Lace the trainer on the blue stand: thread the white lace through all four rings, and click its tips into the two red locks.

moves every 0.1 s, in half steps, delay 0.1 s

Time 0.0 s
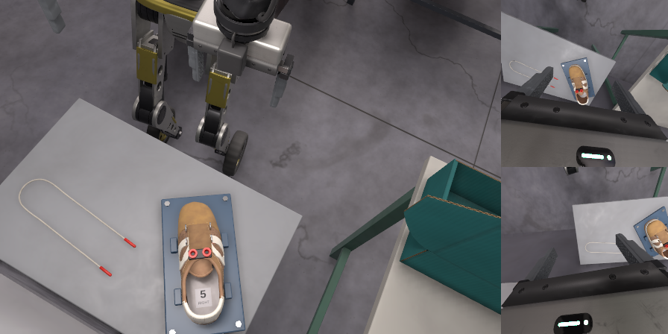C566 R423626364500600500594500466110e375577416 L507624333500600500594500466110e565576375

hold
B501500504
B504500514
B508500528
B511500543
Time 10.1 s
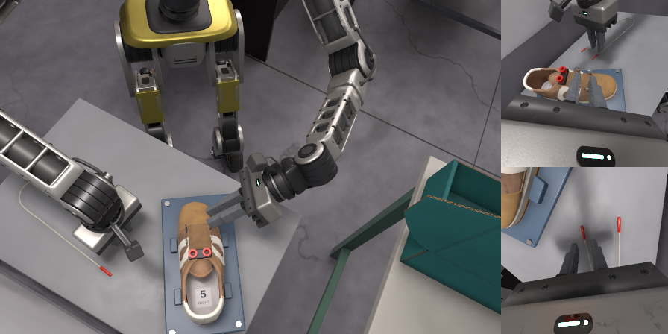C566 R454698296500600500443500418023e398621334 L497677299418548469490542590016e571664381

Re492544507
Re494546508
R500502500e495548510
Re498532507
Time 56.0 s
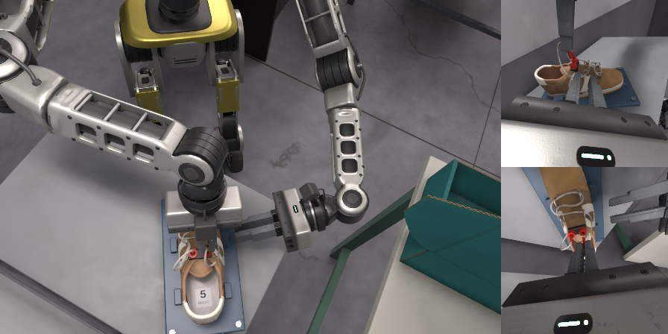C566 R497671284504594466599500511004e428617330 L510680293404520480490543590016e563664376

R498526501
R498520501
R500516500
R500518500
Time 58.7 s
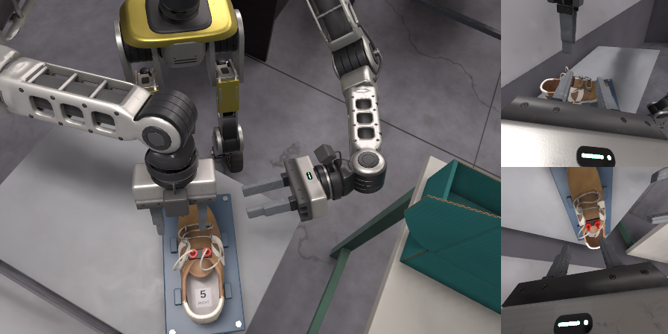C566 R485657290504594466599500512054e415610331 L513662303404520479489543590055e574664385

R455474524500500500508 L508466518501502502522
R464480519 L505472515
R473484513503500501503 L504480511500500500500
R484490508 L503488508
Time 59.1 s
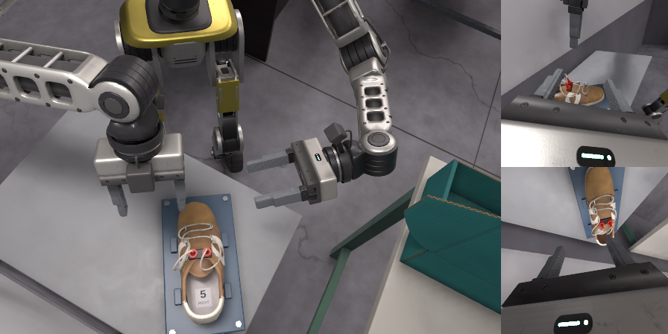C566 R475651295504594465599500512077e404607334 L515654308404520480490543590078e578663388

R491496503 L503492503
L501496502
L501500502500500500503
L500502500
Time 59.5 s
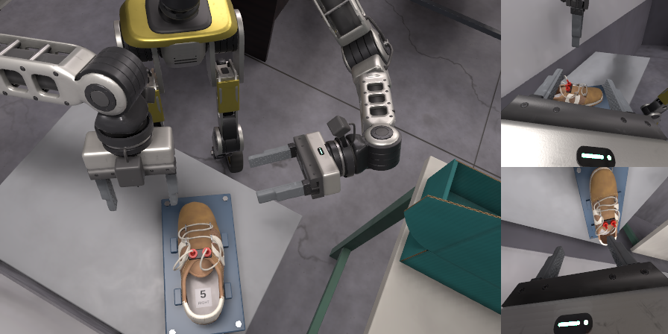C566 R473649296504594466599500512080e402607334 L515652309404520480490543590078e579663388

hold
hold
hold
hold
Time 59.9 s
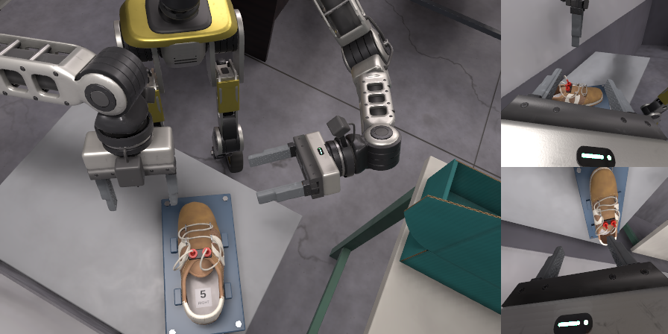C566 R473649296504594466599500512080e402607334 L516653309404520479490542590081e579663388

hold
hold
hold
hold
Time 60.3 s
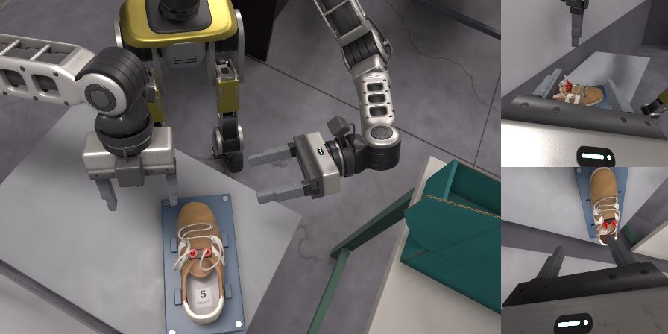C566 R473649296504594466599500512080e402607334 L515653309404520480490542590081e579663388

hold
hold
hold
hold
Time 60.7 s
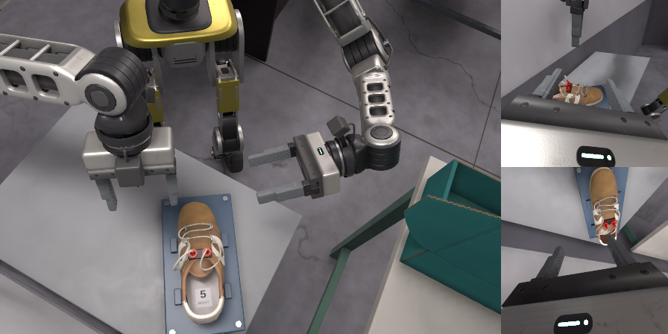C566 R473649296504594466599500512080e402607334 L515653309404520480490542590081e579663388

done
